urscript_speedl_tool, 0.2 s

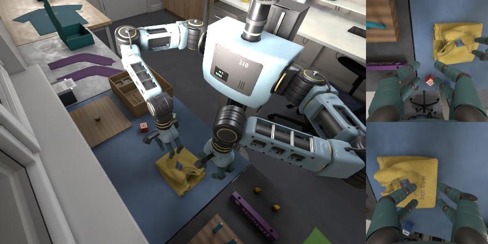R -24 652 384, 14 98 -16, -63 22 75, 39, tips 18 -27 131, 19 28 131, -19 28 131, -19 -27 131. L 122 560 269, 0 100 0, -61 0 79, 26, tips 19 21 131, 19 -21 131, -19 -21 131, -19 21 131. Base. Camera 716, 3 78 63, 100 -4 0

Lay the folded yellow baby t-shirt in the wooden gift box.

speedl(in_tool([0.003, -0.005, 0.008, 0.02, -0.02, -0.03]), a=5) # right
rq_move(168) # right
set_thumb([0.000, 0.000, 0.000]) # right
set_index([0.000, 0.000, 0.000]) # right
set_middle([0.000, 0.000, 0.000]) # right
set_ring([0.000, 0.000, 0.000]) # right
speedl(in_tool([0.000, 0.000, 0.000, 0.00, 0.00, 0.00]), a=5) # left
rq_move(196) # left
set_thumb([0.000, 0.000, 0.000]) # left
set_index([0.000, 0.000, 0.000]) # left
set_middle([0.000, 0.000, 0.000]) # left
set_ring([0.000, 0.000, 0.000]) # left
set_base([0.000, 0.000, 0.00])
